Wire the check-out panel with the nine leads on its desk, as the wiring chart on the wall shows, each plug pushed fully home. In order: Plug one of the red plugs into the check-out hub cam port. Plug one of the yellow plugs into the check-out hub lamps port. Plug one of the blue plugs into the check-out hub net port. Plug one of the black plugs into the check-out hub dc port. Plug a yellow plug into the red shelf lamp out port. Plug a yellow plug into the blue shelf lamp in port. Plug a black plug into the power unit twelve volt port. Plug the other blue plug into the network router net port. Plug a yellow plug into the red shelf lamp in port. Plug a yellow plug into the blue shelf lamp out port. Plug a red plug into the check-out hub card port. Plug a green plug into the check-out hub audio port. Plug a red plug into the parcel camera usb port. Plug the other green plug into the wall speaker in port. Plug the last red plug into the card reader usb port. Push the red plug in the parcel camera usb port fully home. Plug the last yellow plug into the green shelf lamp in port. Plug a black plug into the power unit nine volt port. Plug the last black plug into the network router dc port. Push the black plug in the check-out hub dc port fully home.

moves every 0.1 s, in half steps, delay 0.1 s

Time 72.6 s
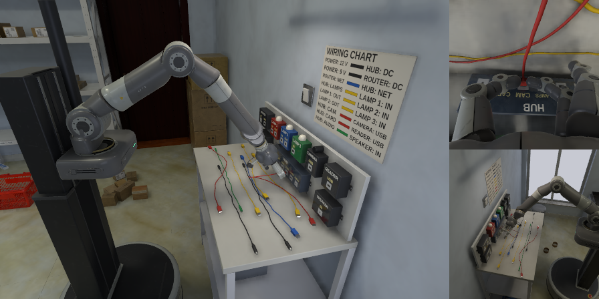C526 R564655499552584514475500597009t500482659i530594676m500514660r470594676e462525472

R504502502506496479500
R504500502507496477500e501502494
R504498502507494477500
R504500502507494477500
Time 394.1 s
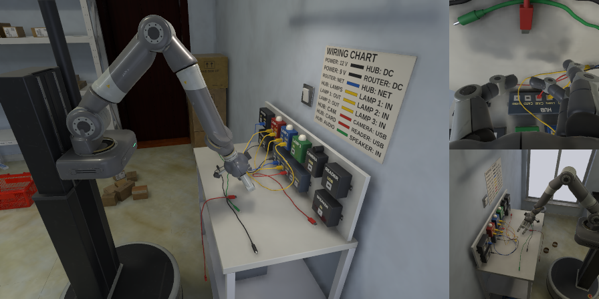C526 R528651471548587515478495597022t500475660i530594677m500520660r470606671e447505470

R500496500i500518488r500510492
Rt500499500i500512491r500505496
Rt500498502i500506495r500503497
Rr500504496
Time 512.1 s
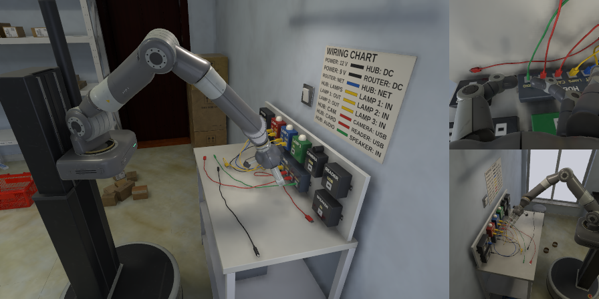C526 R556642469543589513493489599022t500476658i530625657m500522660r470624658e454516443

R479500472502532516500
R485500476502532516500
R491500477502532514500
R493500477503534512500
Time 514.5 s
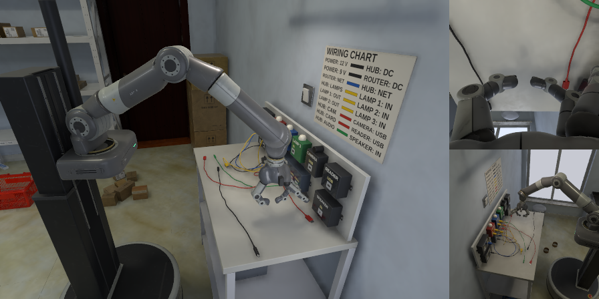C526 R546651440503600501597497522022t500476658i530625657m500522660r470624658e463526452

R502506502
hold
hold
R500500500
hold
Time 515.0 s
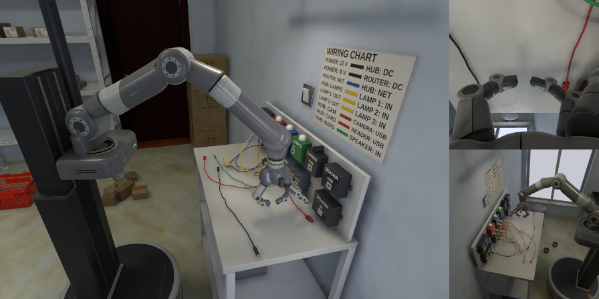C526 R546652440503600501597496522022t500476658i530625657m500522660r470624658e464527452

Ri500494505r500499501
Ri500487510r500491508
Ri500487510r500487510
Ri500486509r500487510
Ri500486509r500488508
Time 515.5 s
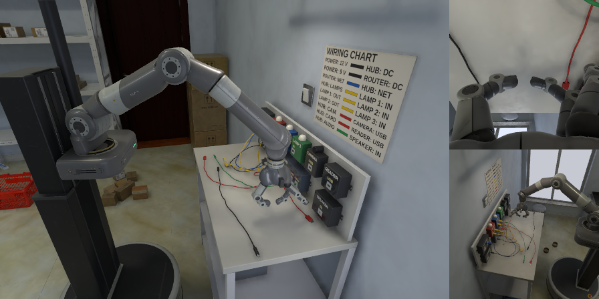C526 R547652440504600501597496522022t500476658i530614665m500522660r470616664e464527452

Ri500486508r500490506
Ri500488507
Rr500494503
Ri500496502r500493503
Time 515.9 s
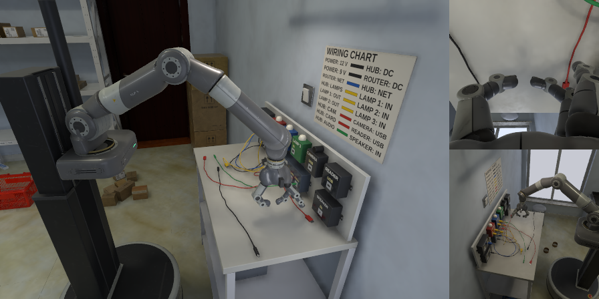C526 R547652440504600501597496522022t500476658i530598675m500522660r470603673e464527452

hold
Rr500494502
Rr500497501
hold
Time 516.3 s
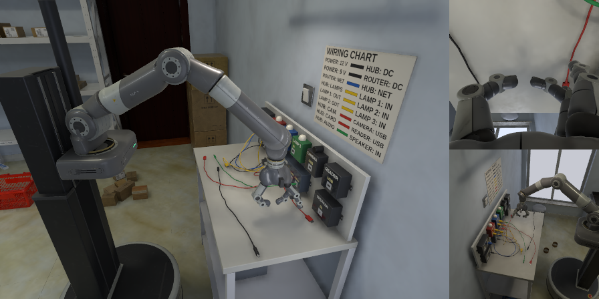C526 R547652440504600501597496522022t500476658i530594677m500522660r470595676e464527452

R502502500
R512506503
R525514507
R540522511
R546526513
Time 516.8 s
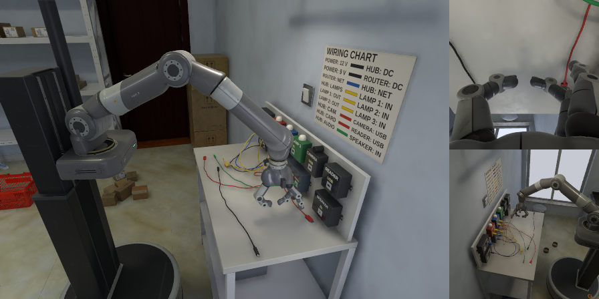C526 R549654441503600501597497522022t500476658i530594677m500522660r470595676e466530452

R535528508
R521528504
R506526503
R496524500
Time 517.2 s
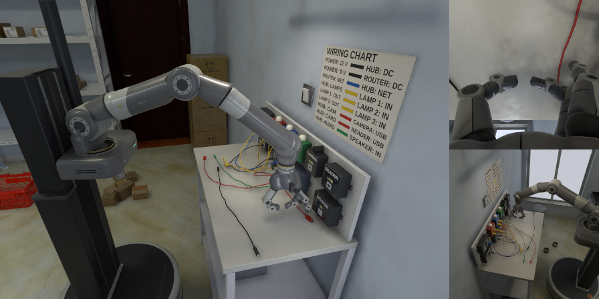C526 R557660442503600501597497522022t500476658i530594677m500522660r470595676e470541453

R479516496
R465506490
R454502489i500497501r500498502
R452502490i500495502r500496503
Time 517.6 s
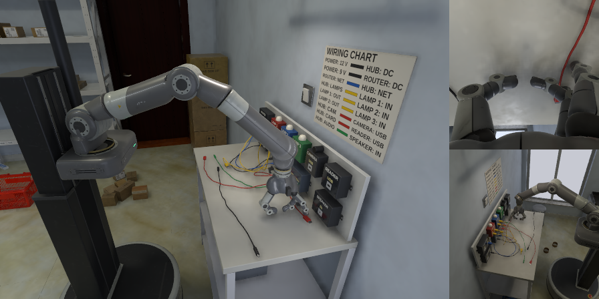C526 R553663442504600501597496522022t500476658i530597676m500522660r470596675e469538452

R454502489i500493503r500494504
R456502489i500493503r500491504
R456502489i500493503r500495502
R454504489r500502498
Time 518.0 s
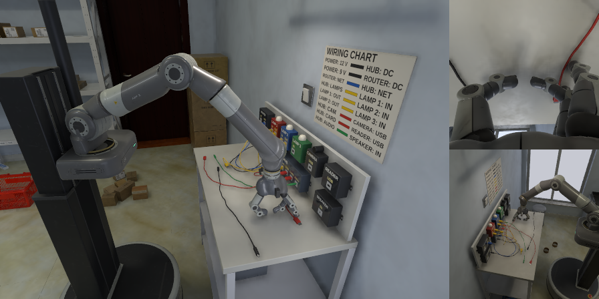C526 R544663440505600501597495522022t500476658i530594677m500522660r470595677e465530451

R454504489
R454504489
R454502489i500504498r500498501
R457500491i500505498
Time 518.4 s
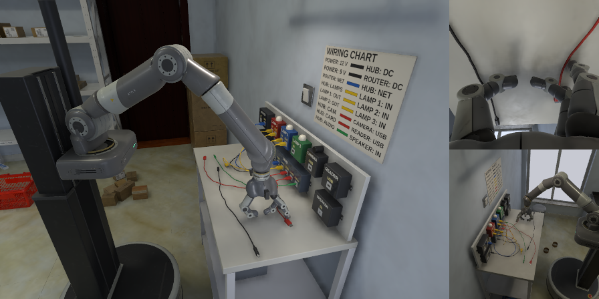C526 R534663437505600501597495522022t500476658i530593677m500522660r470597675e462524449

R473484493i500505498
R492464497r500498501
R500444500i500498501
R504440500496500500500i500497501
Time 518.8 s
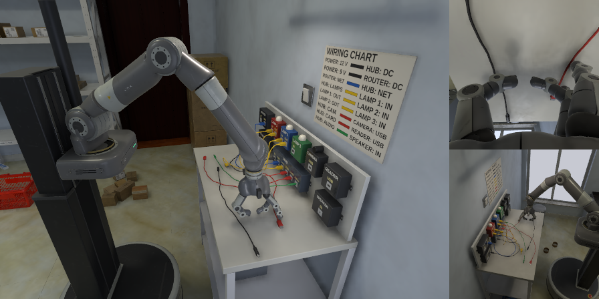C526 R528659436504600501597496522022t500476658i530598675m500522660r470594677e458519448

R524460495486496498500i500496501
R544486495473494493500i500498501
R554500495467492490500r500500499
R556498495465492490500
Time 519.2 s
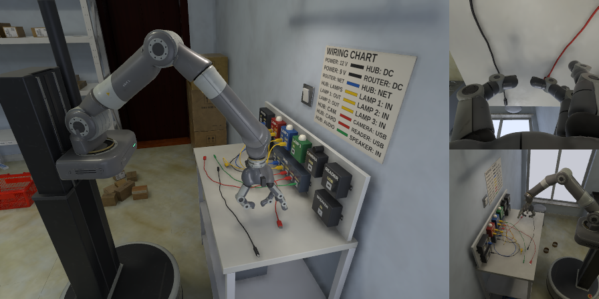C526 R533651435507599491597496525022t500476658i530594676m500522660r470594677e456516455

R556496493464492488500r500501500
R552500494466492488500r500501500
R544500495471492489500
R536498496477494491500
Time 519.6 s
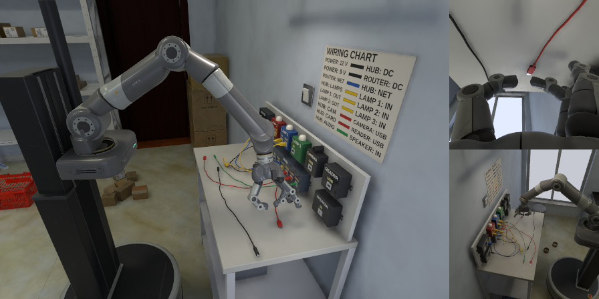C526 R545650433515593467595495532022t500476658i530595676m500522660r470595676e460522472

R526500497483496494500
R516500498487498495500
R510500499
R504502500496498498500
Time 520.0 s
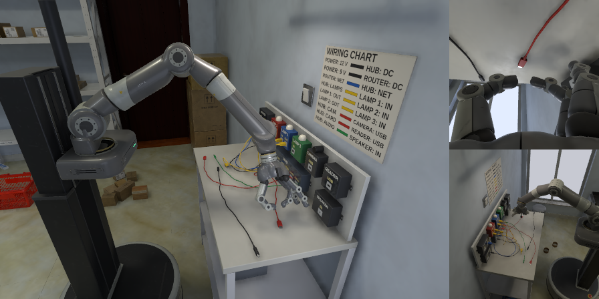C526 R551650432521587456594496535022t500476658i530595677m500522660r470594677e462527481

hold
R500500500
hold
hold
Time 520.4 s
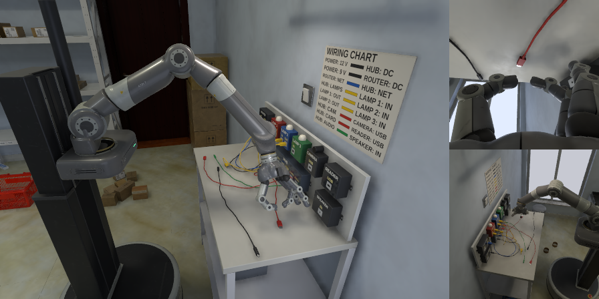C526 R551650432522586454593496536022t500476658i530595677m500522660r470594677e462528482

Ri500509496r500508496
Ri500514492r500514492
Ri500514492r500514492
Ri500514491r500514491
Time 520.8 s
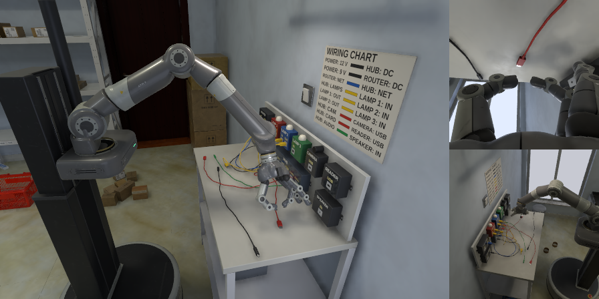C526 R551650432522586454593496536022t500476658i530604672m500522660r470603672e462528482

Ri500513491r500514491
Ri500513490r500512491
Ri500512490r500510492
Rr500508493
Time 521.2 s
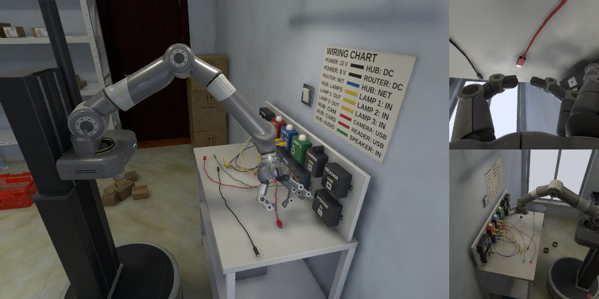C526 R551650432522586454593496536022t500476658i530620661m500522660r470619661e462528482

Rr500505496
Rr500503497
Rr500501499
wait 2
R500504500500504500500
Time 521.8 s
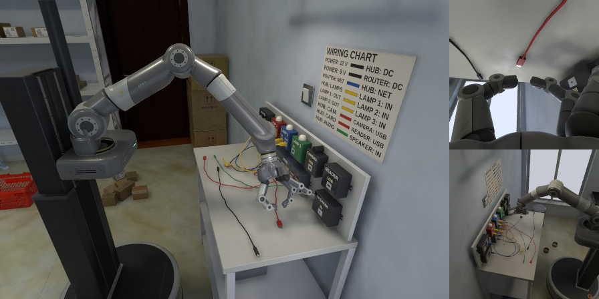C526 R551650432522586454593496536022t500476658i530626655m500522660r470626655e462528482

R500510500500510500500
R502518500500516500500
R504524500500520500500
R502528500500526500500
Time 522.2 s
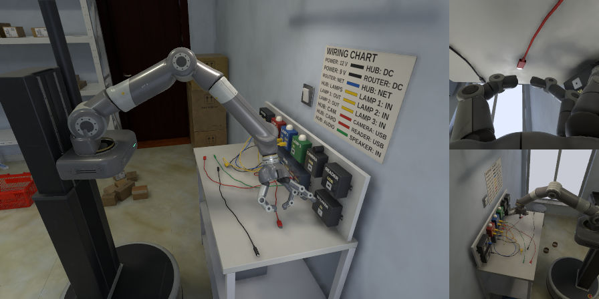C526 R551653432517586453596496527022t500476658i530626655m500522660r470626655e464531483

R502530500500528500500
R502530500500526500500
R502526498500520500500
R502526498500512500500
